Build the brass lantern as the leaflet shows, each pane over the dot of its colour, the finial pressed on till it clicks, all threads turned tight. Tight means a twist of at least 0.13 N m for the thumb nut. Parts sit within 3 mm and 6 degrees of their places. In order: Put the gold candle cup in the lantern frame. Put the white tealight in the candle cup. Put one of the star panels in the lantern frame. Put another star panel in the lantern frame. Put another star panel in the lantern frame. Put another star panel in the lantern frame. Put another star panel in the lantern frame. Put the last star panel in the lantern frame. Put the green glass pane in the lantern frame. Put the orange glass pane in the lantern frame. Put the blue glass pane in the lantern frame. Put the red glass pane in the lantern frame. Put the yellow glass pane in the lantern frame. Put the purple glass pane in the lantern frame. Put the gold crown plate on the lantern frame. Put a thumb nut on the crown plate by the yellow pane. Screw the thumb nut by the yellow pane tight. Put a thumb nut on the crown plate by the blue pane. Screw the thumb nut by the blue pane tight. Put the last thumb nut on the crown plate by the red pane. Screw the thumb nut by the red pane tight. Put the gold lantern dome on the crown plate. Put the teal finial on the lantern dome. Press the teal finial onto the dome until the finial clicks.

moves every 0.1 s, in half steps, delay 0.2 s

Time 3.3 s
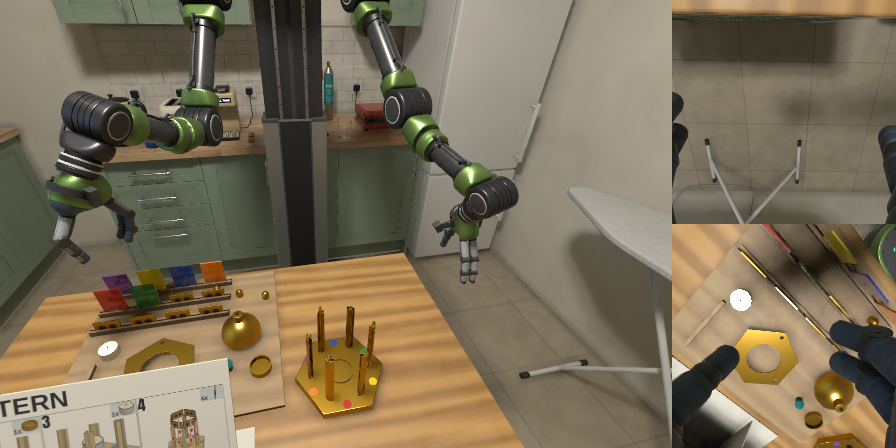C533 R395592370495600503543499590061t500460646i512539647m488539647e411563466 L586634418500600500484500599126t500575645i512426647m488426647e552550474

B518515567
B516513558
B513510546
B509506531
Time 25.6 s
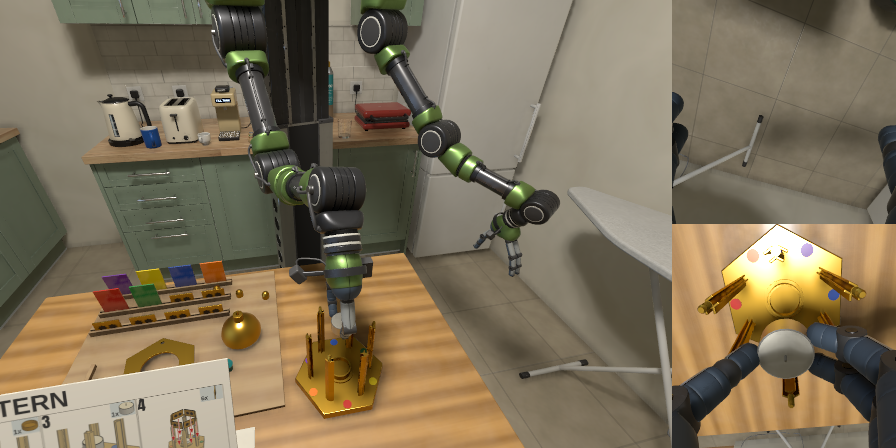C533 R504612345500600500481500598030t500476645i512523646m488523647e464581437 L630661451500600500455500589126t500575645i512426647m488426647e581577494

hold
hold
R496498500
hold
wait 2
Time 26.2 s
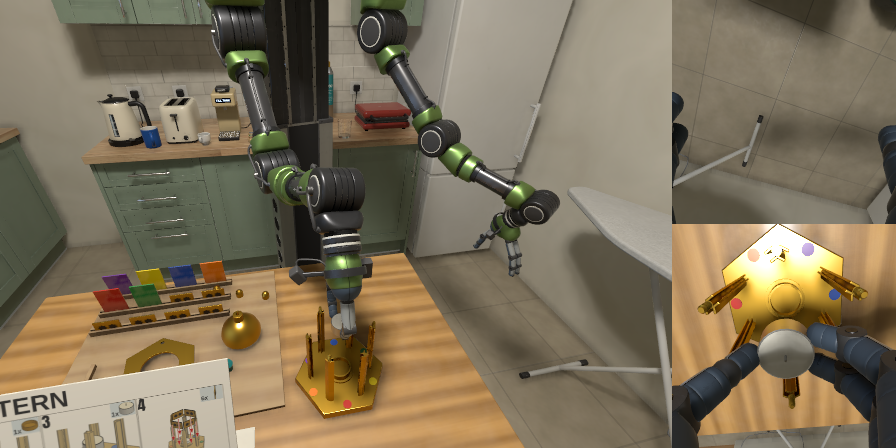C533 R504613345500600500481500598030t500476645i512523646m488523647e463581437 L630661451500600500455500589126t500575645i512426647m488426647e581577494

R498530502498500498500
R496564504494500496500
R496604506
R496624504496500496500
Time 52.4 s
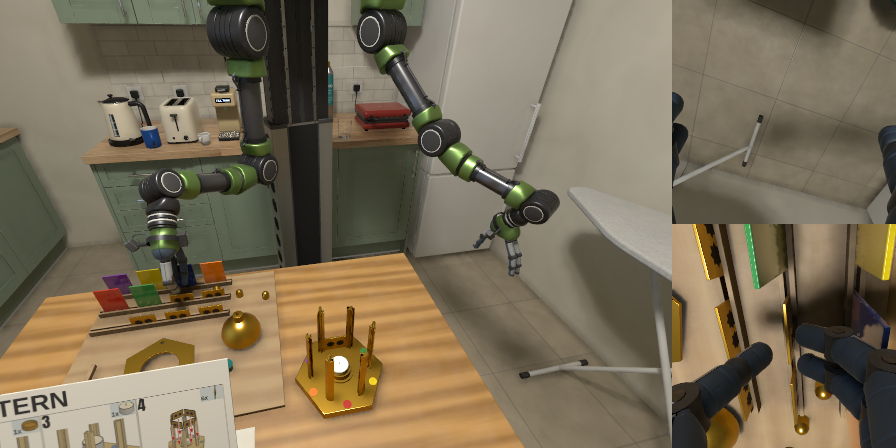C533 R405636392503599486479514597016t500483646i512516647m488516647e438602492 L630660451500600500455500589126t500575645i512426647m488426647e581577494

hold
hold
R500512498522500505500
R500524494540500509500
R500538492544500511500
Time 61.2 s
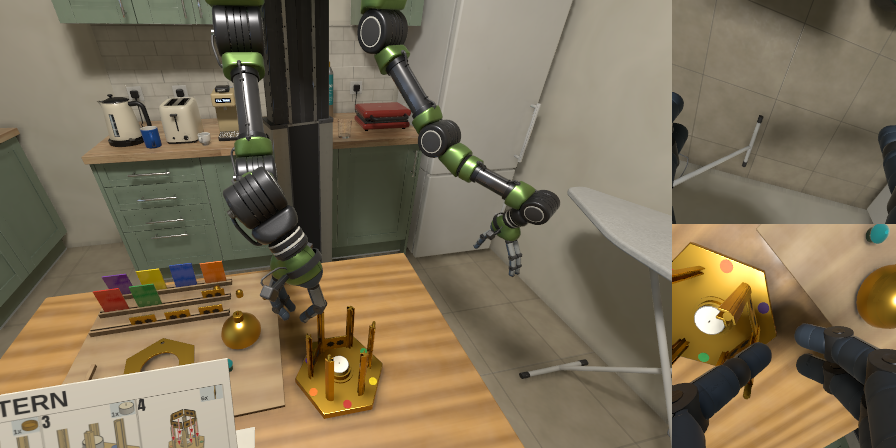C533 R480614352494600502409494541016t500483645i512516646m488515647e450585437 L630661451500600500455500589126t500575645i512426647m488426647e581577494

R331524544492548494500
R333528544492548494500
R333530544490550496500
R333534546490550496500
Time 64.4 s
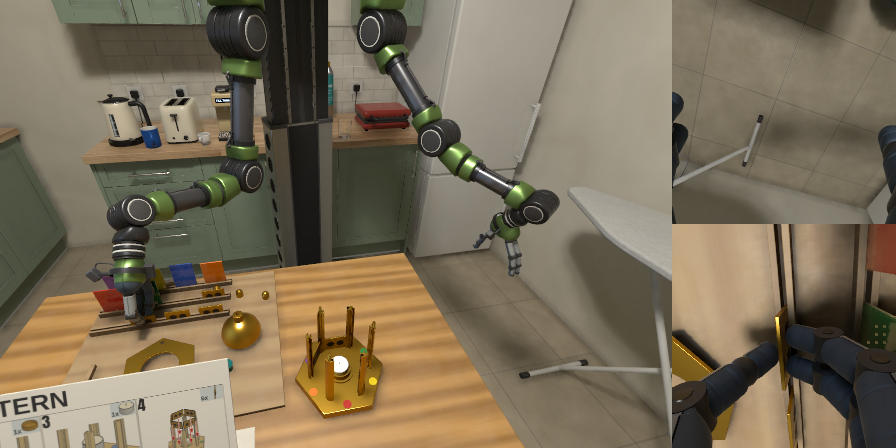C533 R390644374496599485478514597003t500489645i512509647m488508646e429601476 L630660451500600500455500589126t500575645i512426647m488426647e581577494

Rt500505498i500497498m500496498
Rt500511495i500493496m500491496
Rt500516492i500490494m500488494
hold
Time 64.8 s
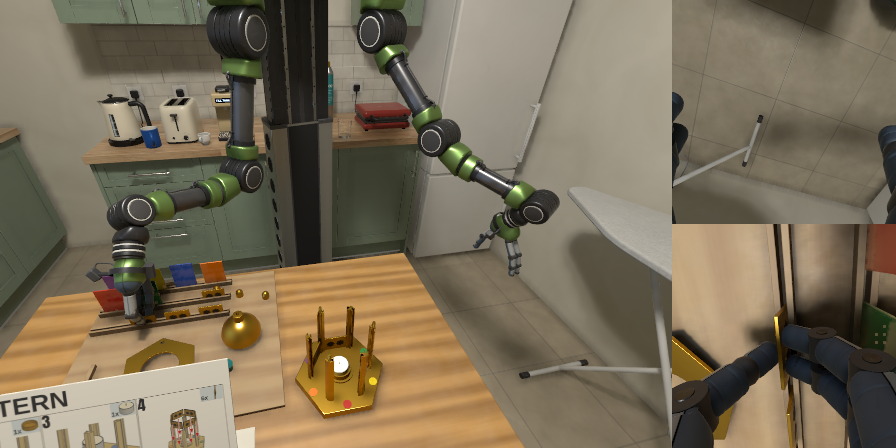C533 R390644374496599485478513597000t500490645i512507646m488507646e429601476 L630660451500600500455500589126t500575645i512426647m488426647e581577494

Ri500489495m500487494
Rt500513494
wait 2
R500498500498502498500
R500492500498500498500
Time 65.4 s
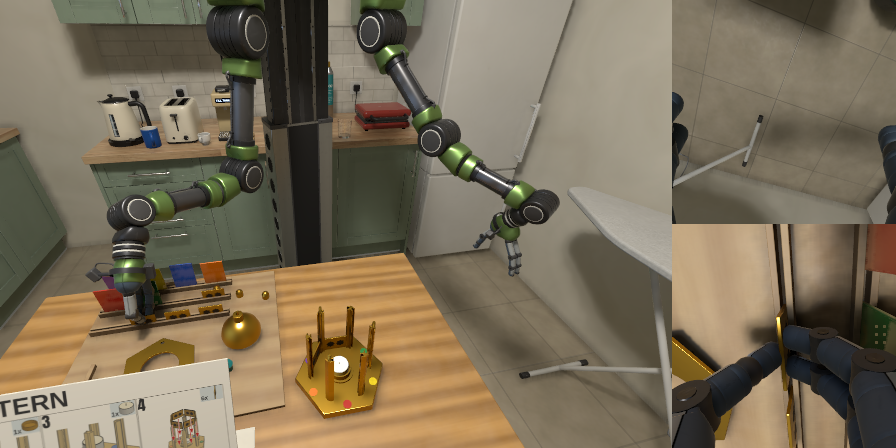C533 R390644375496599485478513597000t500491644i512507646m488507646e429601476 L630660451500600500455500589126t500575645i512426647m488426647e581577494

R506468500500498500500
R518438498500492500500
R552418491502474502500
R590412486504454502500
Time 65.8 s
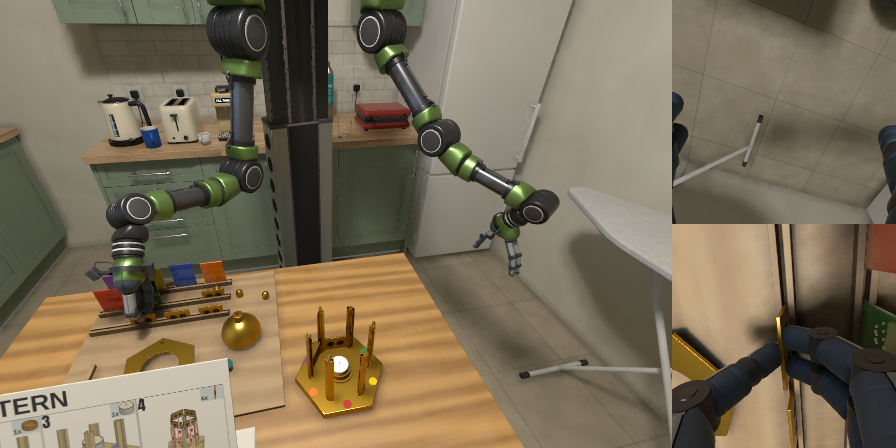C533 R391641374496599485477514596000t500491644i512507646m488507646e429601475 L630660451500600500455500589126t500575645i512426647m488426647e581577494

R624418483506438502500
R640424480506430502500
R647430478506426502500
R649436476506422504500
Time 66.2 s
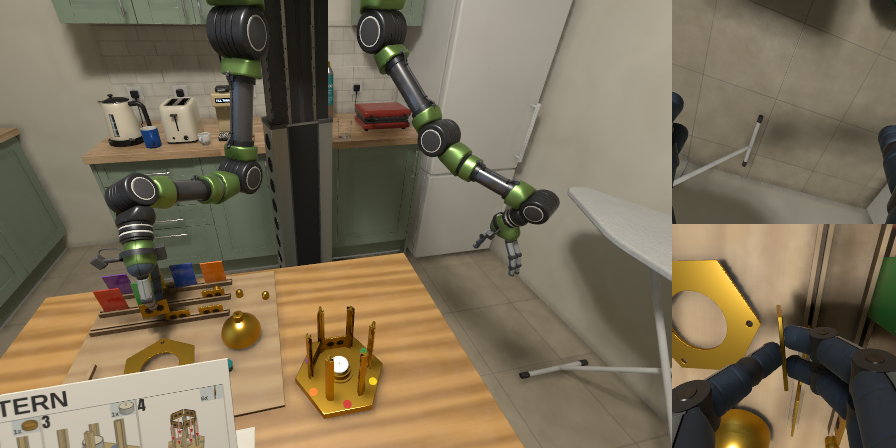C533 R407627371499599487451511587000t500492644i512507646m488506646e429600471 L630660451500600500455500589126t500575645i512426647m488426647e581577494

R651442476506422504500
R653444476506420506500
R655448478506422506500
R657450478504422506500
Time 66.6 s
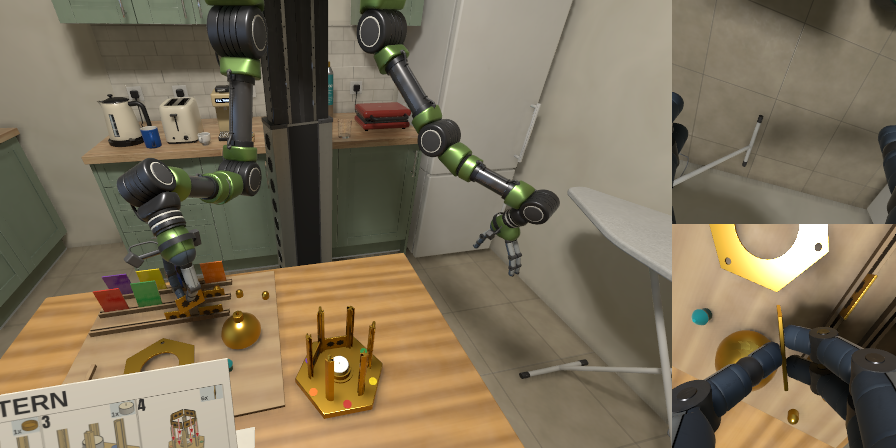C533 R431618368501600490420506559000t500492644i512507646m488506646e431597462 L630660451500600500455500589126t500575645i512426647m488426647e581577494

R657452478500422506500
R657454478496422506500
R657456478490424506500
R657458478486426504500
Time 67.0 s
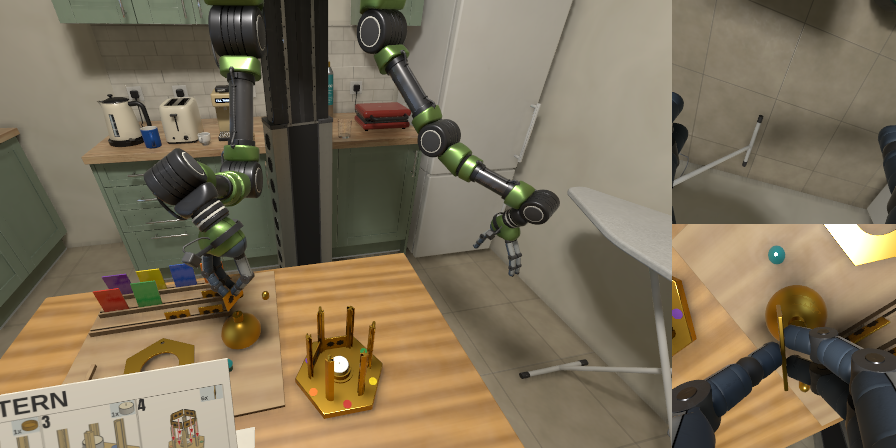C533 R453612364500600492403502526000t500492644i512507646m488506646e435594453 L630660451500600500455500589126t500575645i512426647m488426647e581577494

R657462478480426505500
R657466478478428505500
R657472478478428505500
R657480478482430506500
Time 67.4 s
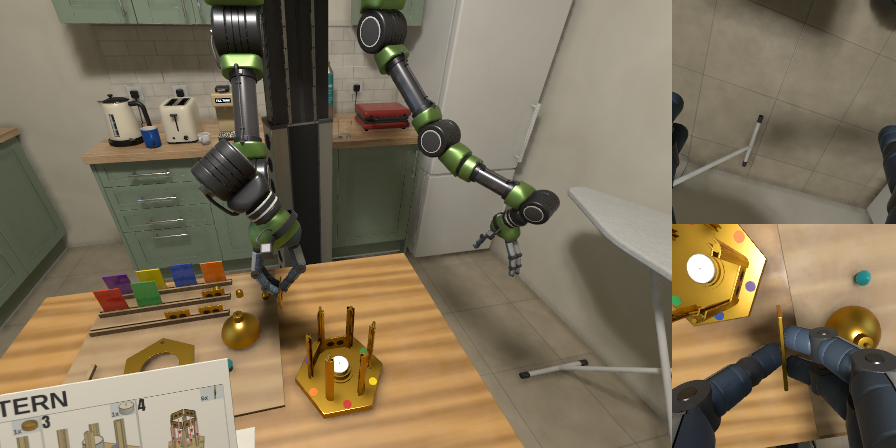C533 R481605360502598483402498480000t500492644i512507646m488506646e447588442 L630660451500600500455500589126t500575645i512426647m488426647e581577494

R653496478494434510500
R643512478506440516500
R606530483518456518500
R564538490522472515500
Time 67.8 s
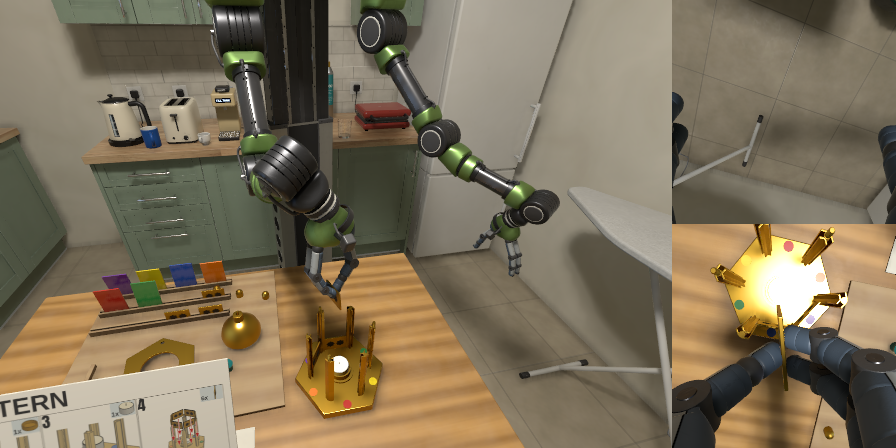C533 R506604356504598478416491446000t500492644i512507646m488506646e459579433 L630660451500600500455500589126t500575645i512426647m488426647e581577494

R526532497518488512500
hold
hold
hold
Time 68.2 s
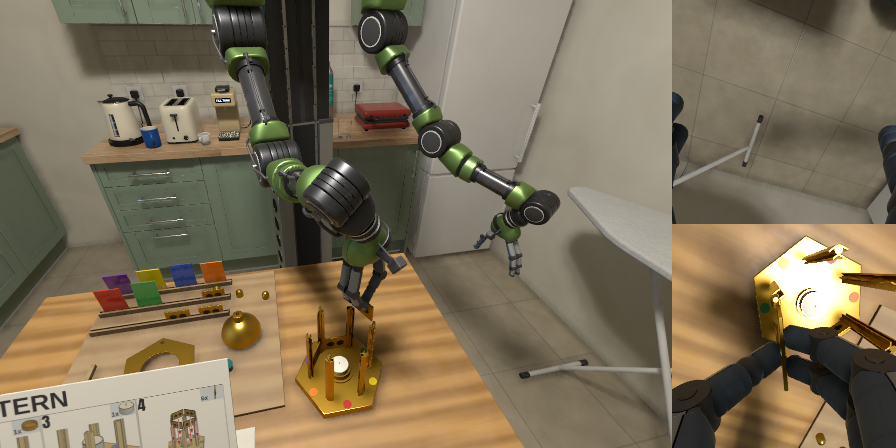C533 R514609354498599488424491436000t500492644i512507646m488506646e466571427 L630661451500600500455500589126t500575645i512426647m488426647e581577494

hold
R498498502
R498500500500498498500
R498502498502496498500
R498506498504494498500
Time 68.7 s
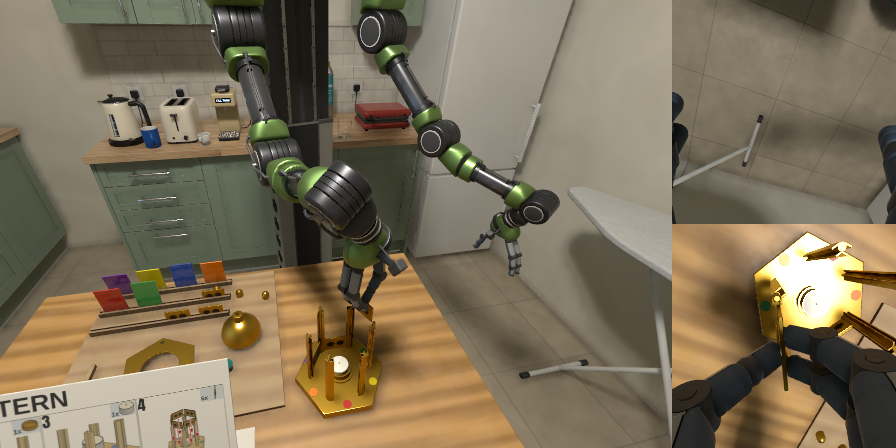C533 R514609355498599489424491436000t500492644i512507646m488506646e466571427 L630661451500600500455500589126t500575645i512426647m488426647e581577494

R498508500
R498512502
R498514502
R498512502
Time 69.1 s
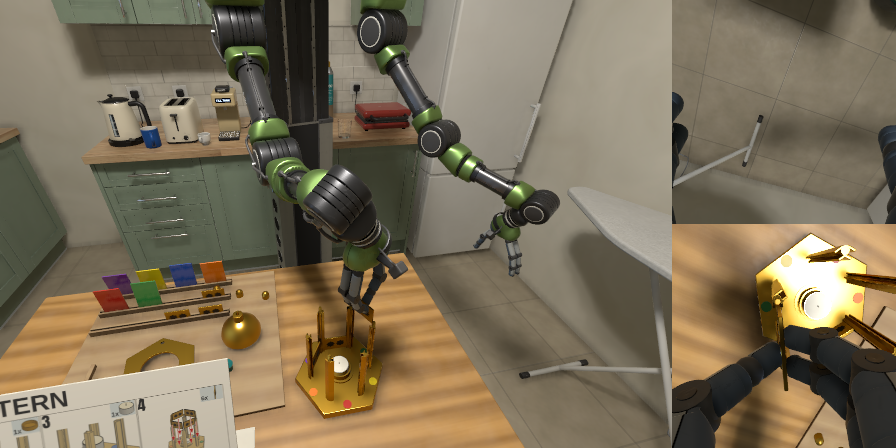C533 R514610354499600491426493433000t500492644i512507646m488506646e466569426 L630661451500600500455500589126t500575645i512426647m488426647e581577494

hold
hold
hold
hold
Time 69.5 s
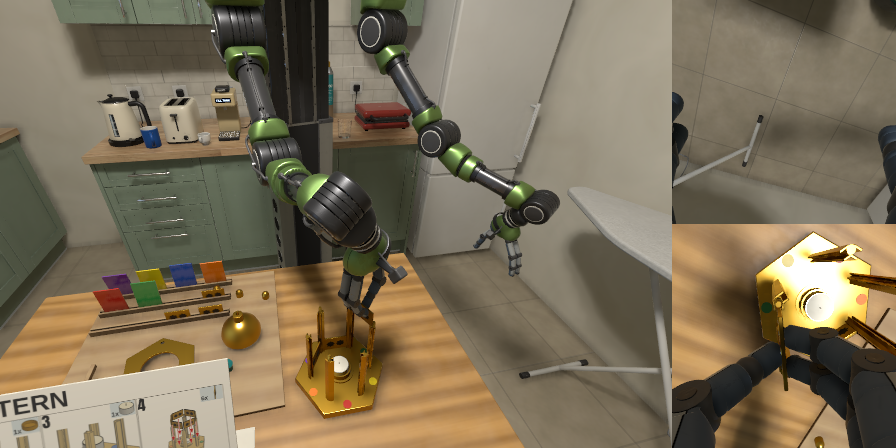C533 R514612354499600491426493433000t500492644i512507646m488506646e466570426 L630661451500600500455500589126t500575645i512426647m488426647e581577494

R498524502
R498550502
R498578502
R498592502
R498600502
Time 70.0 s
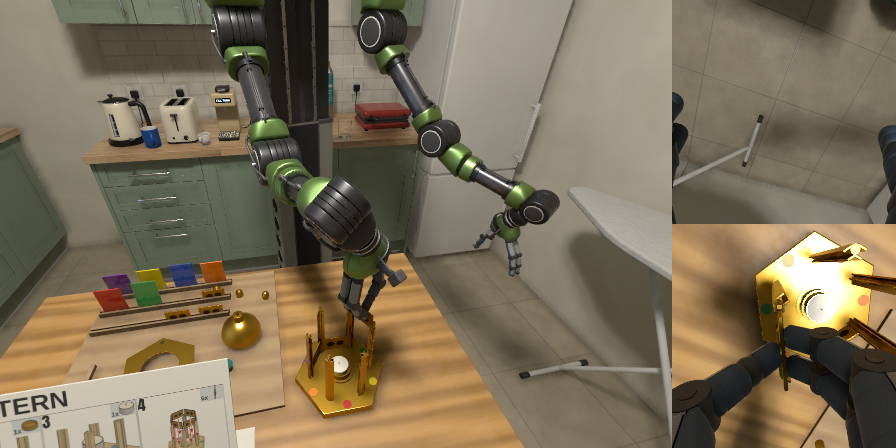C533 R514617354499600491426493433000t500492644i512507646m488506646e466570426 L630661451500600500455500589126t500575645i512426647m488426647e581577494

R496600502
R496592502
R496580502t500512495i500488495m500487494
R498552504
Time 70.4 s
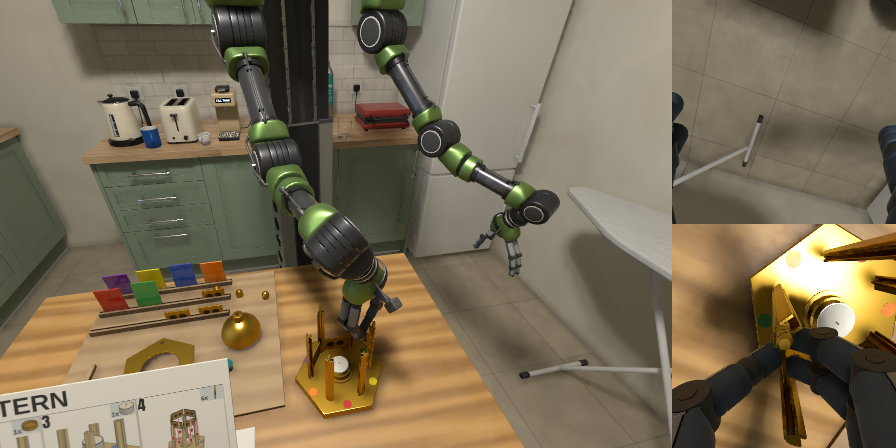C533 R514633354499600491426493433000t500492644i512507646m488506646e466571426 L630661451500600500455500589126t500575645i512426647m488426647e581577494

R498528504
hold
hold
hold
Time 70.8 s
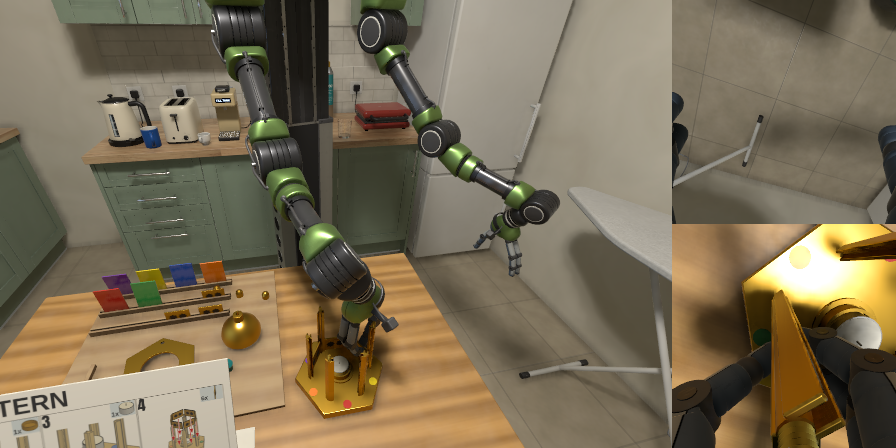C533 R514641354499600491426493433000t500492644i512507646m488506646e466570426 L630661451500600500455500589126t500575645i512426647m488426647e581577494

Rt500509496i500491496m500490495
Rt500503499i500497499m500497499
Rt500499500i500501500m500501500
Rt500498500i500502500m500502500
Rt500497500i500503500m500503500
Rt500496500i500504500m500504500
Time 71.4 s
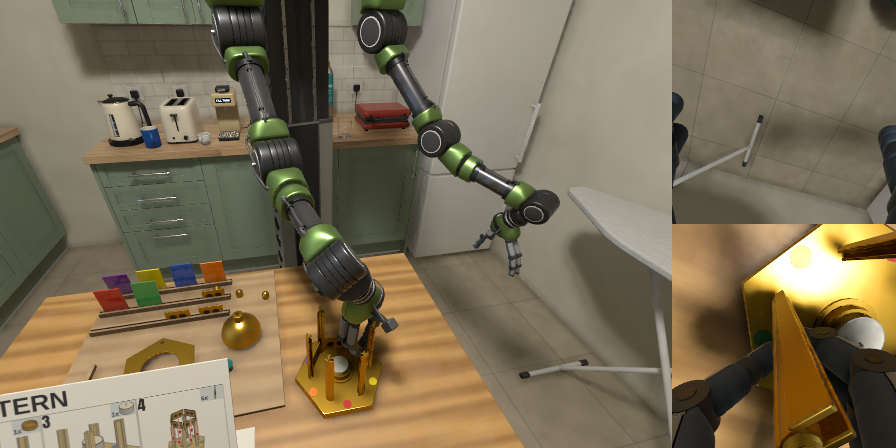C533 R514641354499600491426493433000t500490645i512508647m488508647e466570426 L630661451500600500455500589126t500575645i512426647m488426647e581577494

Rt500494500i500506500m500507500
Rt500496501
Ri500504500
hold
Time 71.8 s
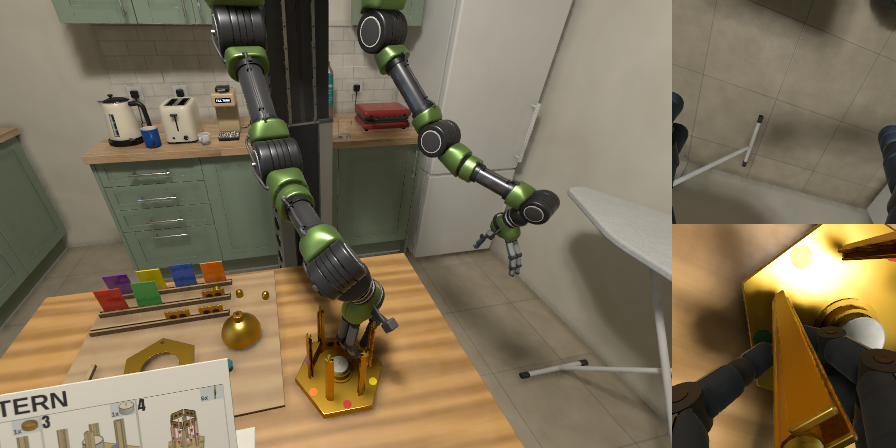C533 R514642354499600491426493433011t500485645i512513647m488513646e466570426 L630661451500600500455500589126t500575645i512426647m488426647e581577494

hold
hold
hold
hold
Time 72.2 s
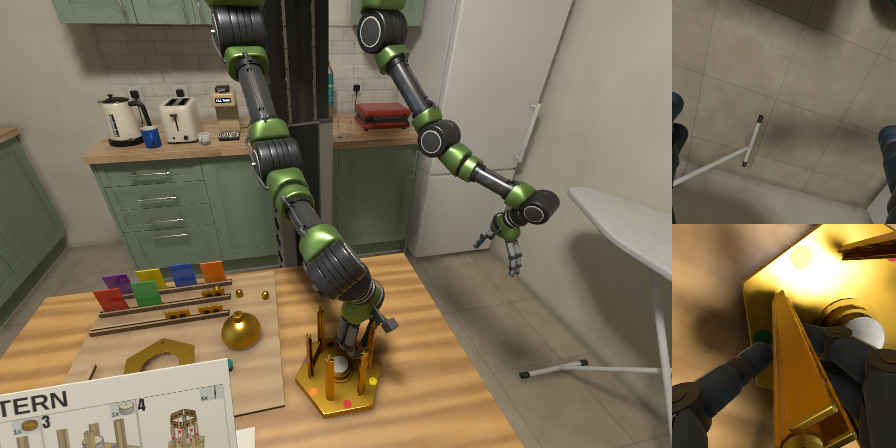C533 R514642354499600491426493433015t500484646i512515647m488515646e466570426 L630661451500600500455500589126t500575645i512426647m488426647e581577494

R498492502
R498464502
R498432502
R498400502
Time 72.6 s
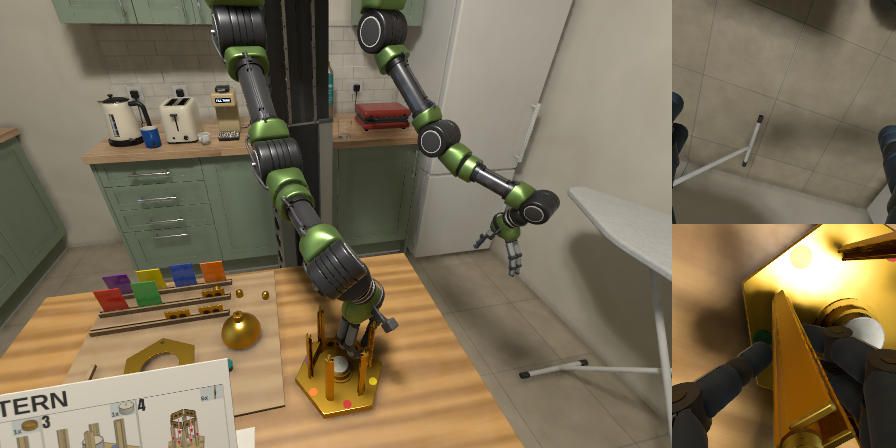C533 R514640354499600491426493433015t500484646i512515647m488515646e466570426 L630661451500600500455500589126t500575645i512426647m488426647e581577494

R498382502
R494372504496502498500
R484372508494508496500t500499500
R447390527492530492500
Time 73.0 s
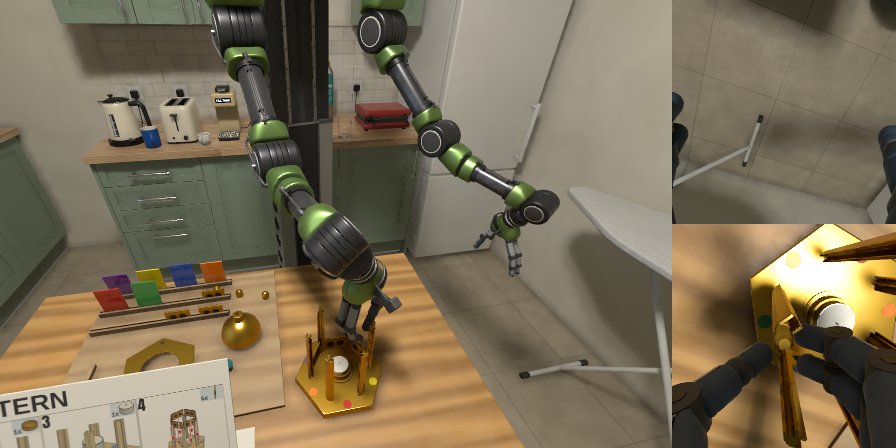C533 R514624354499600490426493433015t500484646i512515647m488515646e465571427 L630661451500600500455500589126t500575645i512426647m488426647e581577494

R403416547496554490500
R366454564504576488500
R348484574512588490500
R340510576520594491500
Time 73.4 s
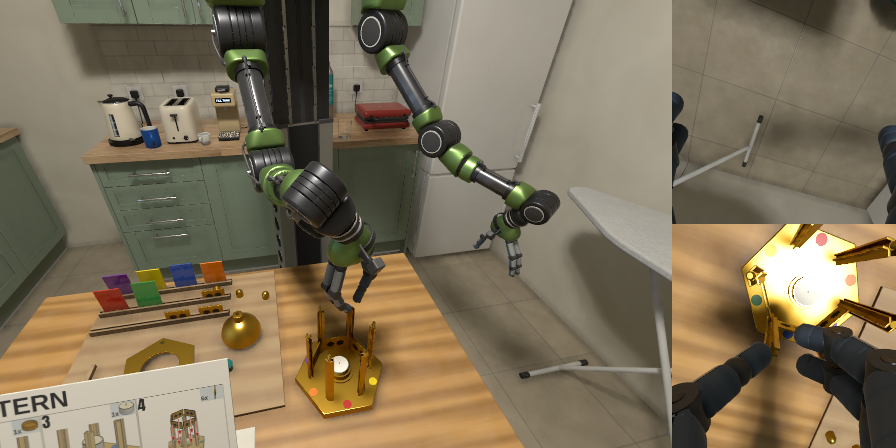C533 R503609359501599487412495452016t500483646i512515647m488515646e458581435 L630661451500600500455500589126t500575645i512426647m488426647e581577494

R342524576524598491500
R344534574520600491500
R346542574516600490500
R346546576510602490500
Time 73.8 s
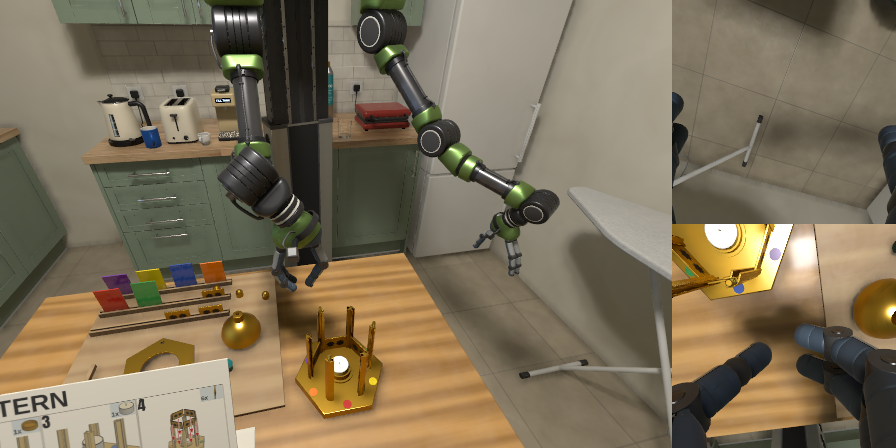C533 R481610369502600496400502496016t500483646i512515647m488515646e447590446 L630660451500600500455500589126t500575645i512426647m488426647e581577494

R346550576504604488500
R346554576502606490500
R348560574498606490500
R352566574498606490500
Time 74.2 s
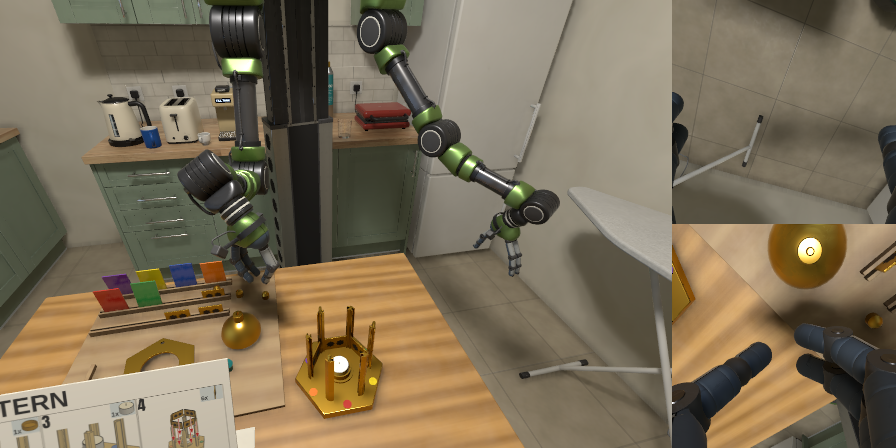C533 R453619382508600498418508556016t500483646i512515647m488515646e436600472 L630660451500600500455500589126t500575645i512426647m488426647e581577494

R358572570496604492500
R380572561496590494500
R407568546496572496500
R443548530496544498500
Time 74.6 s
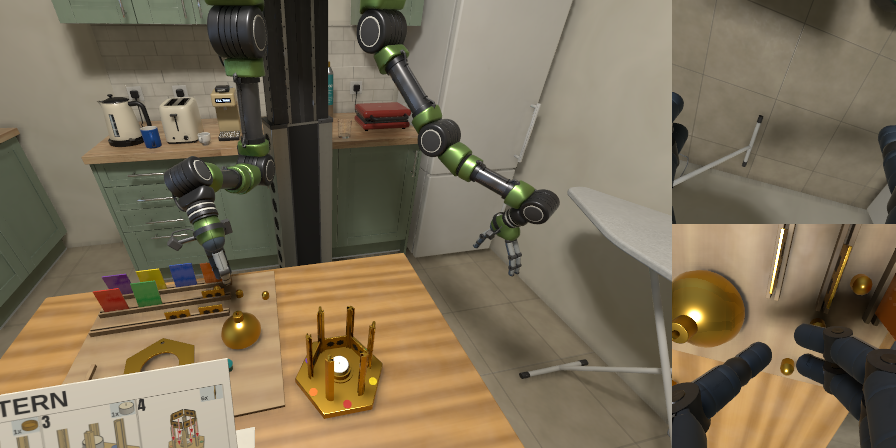C533 R431630393511599491461512591016t500483646i512515647m488515646e438602494 L630660451500600500455500589126t500575645i512426647m488426647e581577494

R470528515
R488510506498508502500
hold
hold
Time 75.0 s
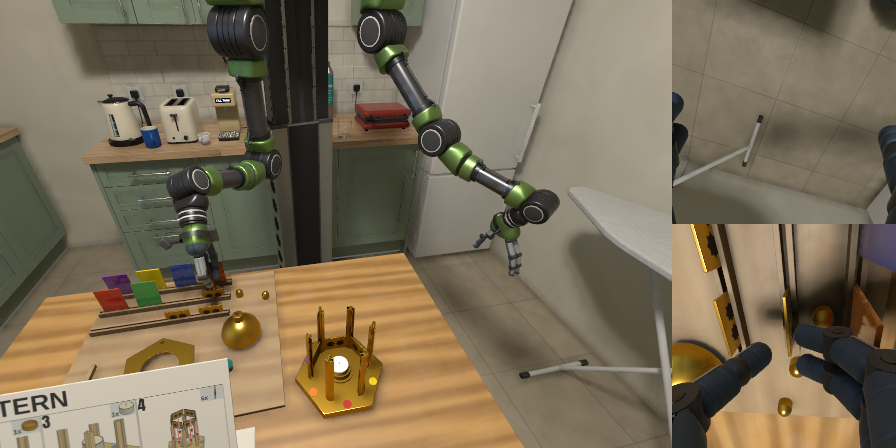C533 R424636396510599488480514597016t500483646i512515647m488515646e440602500 L630660451500600500455500589126t500575645i512426647m488426647e581576494

hold
hold
hold
hold
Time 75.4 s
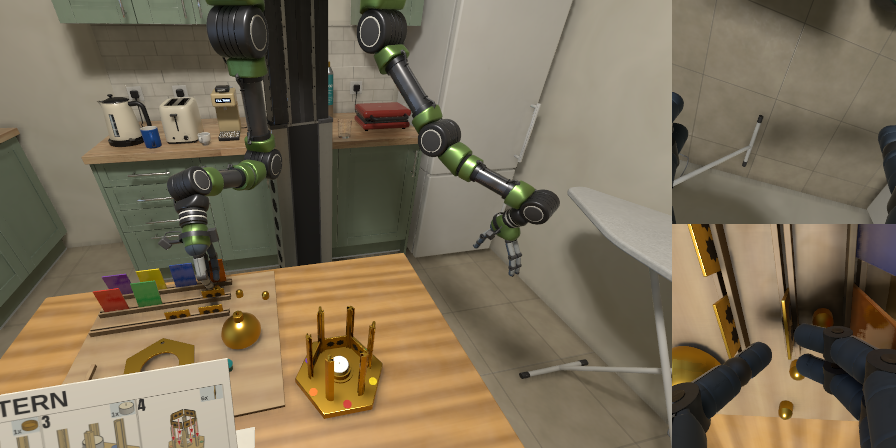C533 R424636396510599487480514597016t500483646i512515647m488515646e440602501 L630660451500600500455500589126t500575645i512426647m488426647e581577494

hold
hold
R498514496522498503500
R500528492540496509500
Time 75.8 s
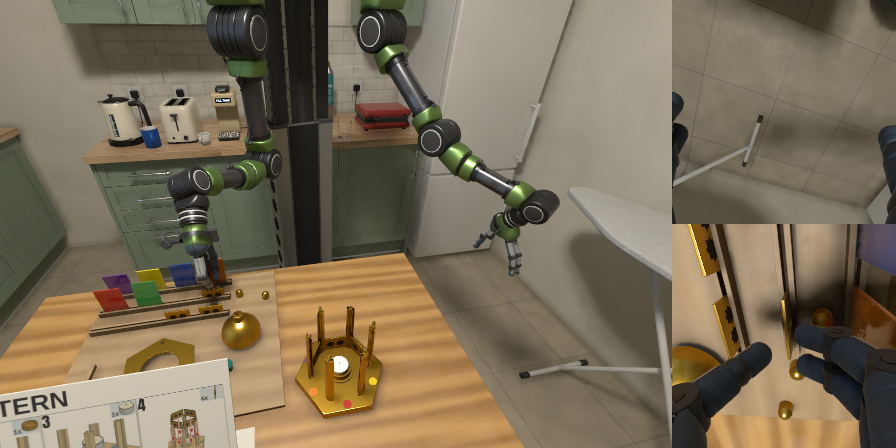C533 R424636396510599487480514597016t500483646i512515647m488515646e440602501 L630660451500600500455500589126t500575645i512426647m488426647e581577494

R498540490544496509500
R500546494532498507500t500505500i500496500m500496500
R498534498i500495500m500495500
Rt500505500i500495500
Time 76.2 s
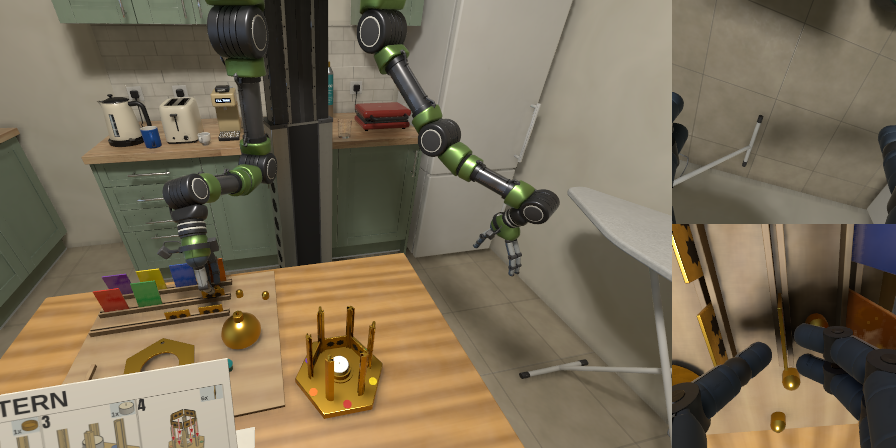C533 R424640395506600505478496598016t500483646i512515647m488515646e438602493 L630660451500600500455500589126t500575645i512426647m488426647e581577494

R498506504t500506500i500495500m500495500
Rt500505500i500495500m500495500
Rt500506500i500495500m500495500
Rt500501500i500497500m500497500
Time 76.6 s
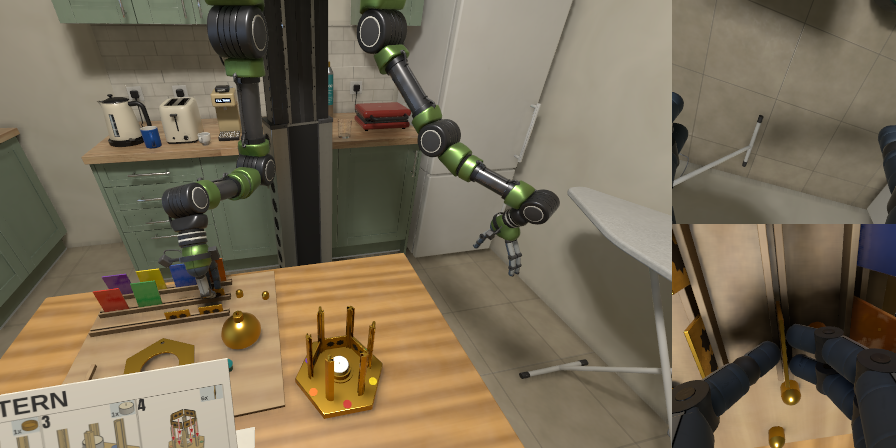C533 R423644396505599510478491597002t500491646i512509647m488509647e437602490 L630660451500600500455500589126t500575645i512426647m488426647e581577494

Rt500507497i500495498m500496498
Rt500512493i500491495m500491495
Rt500516491i500488494m500488494
hold
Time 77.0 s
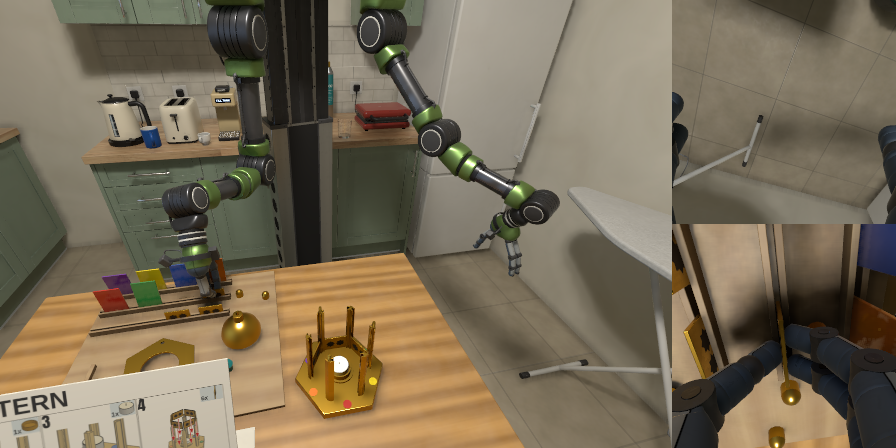C533 R424644395505599510478491597000t500492646i512508647m488508647e437602490 L630660451500600500455500589126t500575645i512426647m488426647e581577494

hold
R504466498500490500500i500488495
R510438492500476500500
R525420479494440502500
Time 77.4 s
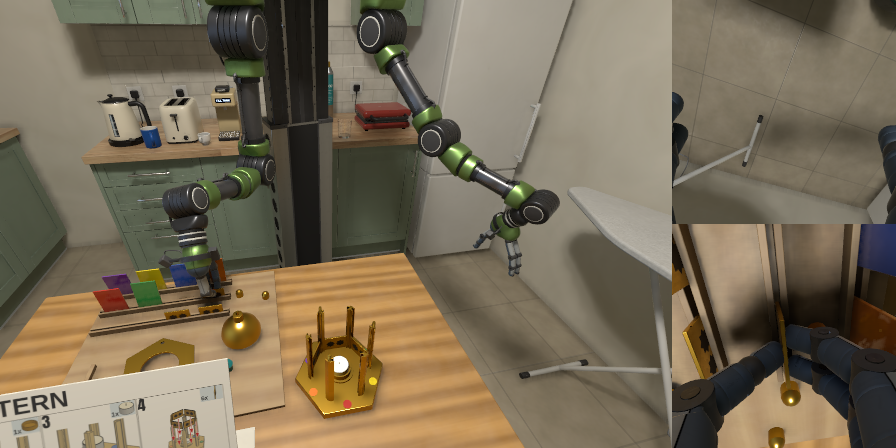C533 R424643395505599510478491597000t500493645i512507646m488508646e437602490 L630660451500600500455500589126t500575645i512426647m488426647e581577494

R541424467486406504500
R553436461472384511500
R557444458456376517500
R555454463443378524500
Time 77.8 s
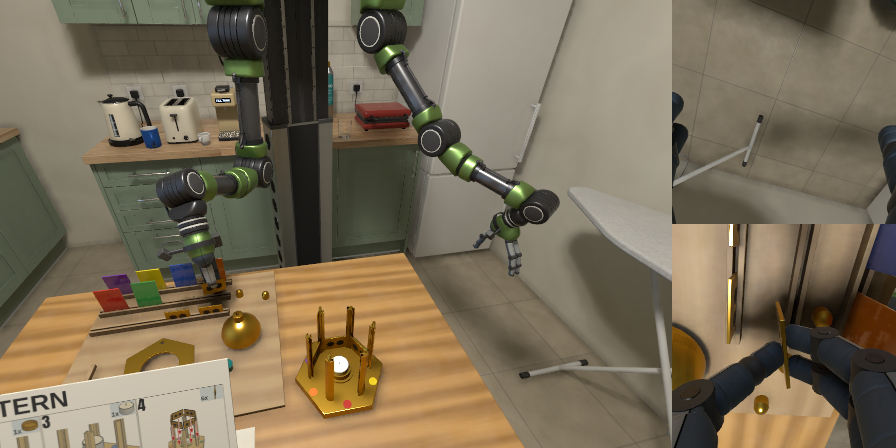C533 R428633392500600507448494585000t500493645i512508647m488508646e436602485 L630660451500600500455500589126t500575645i512426647m488426647e581577494

R555458463435382530500
R555462465433384538500
R557466462435386546500
R557466458441388556500
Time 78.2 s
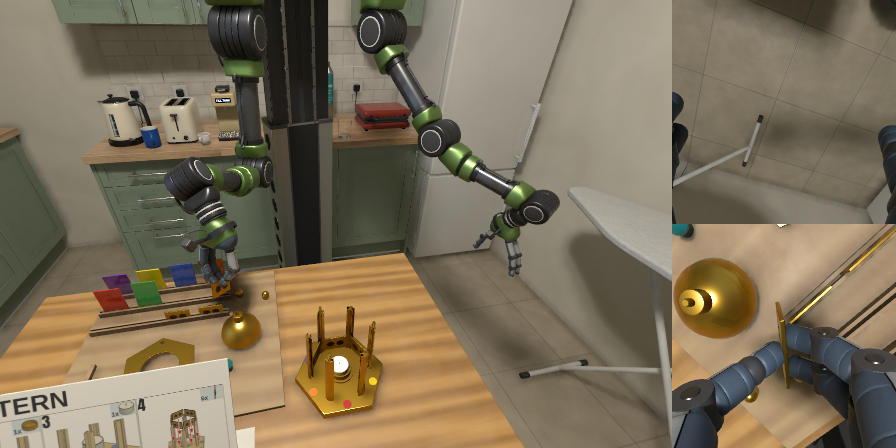C533 R437625384492595469404501527000t500493645i512508647m488508646e436602486 L630660451500600500455500589126t500575645i512426647m488426647e581577494

R559468454446388563500t500514493i500487494m500488495
R561466452454390569500
R563468450462390575500
R563468450470392583500
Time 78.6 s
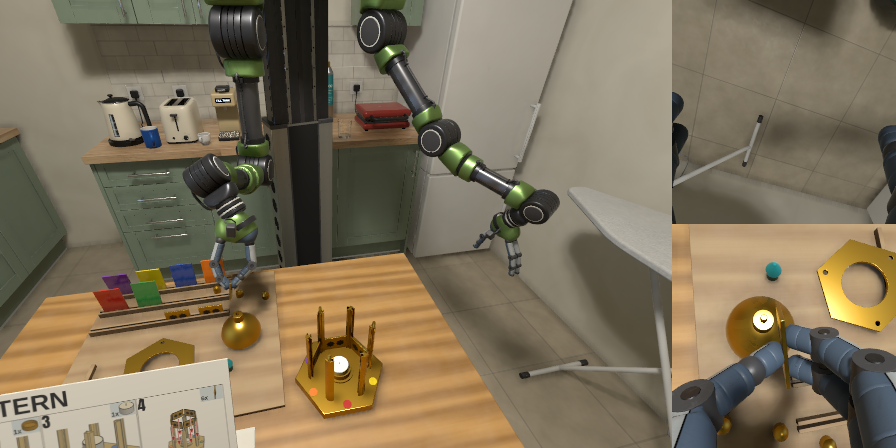C533 R447619376493577437409469472000t500493645i512507646m488508646e437602487 L630660451500600500455500589126t500575645i512426647m488426647e581577494

R563468448476394587500
R565468448478396591500
R565468448480398593500
R565468448480398595500
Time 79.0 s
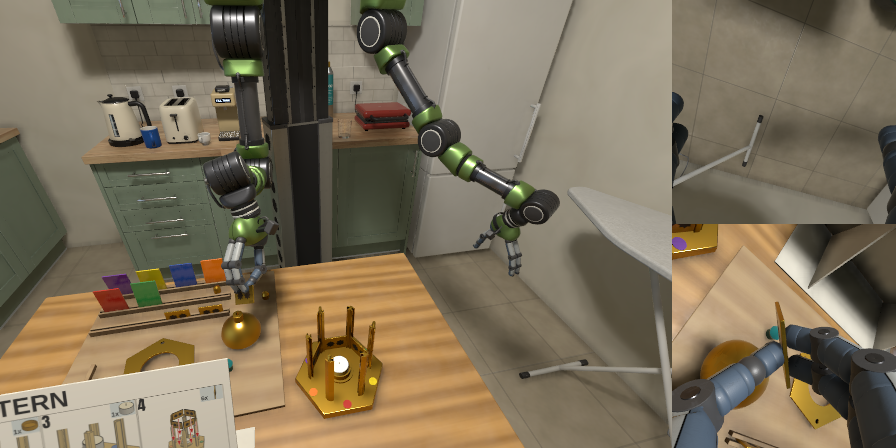C533 R457614367502565424461430440000t500493645i512507646m488508646e439601478 L630660451500600500455500589126t500575645i512426647m488426647e581577494

R565470448482400594500
R565472446482400594500
R565472446484400594500
R563472444488398594500
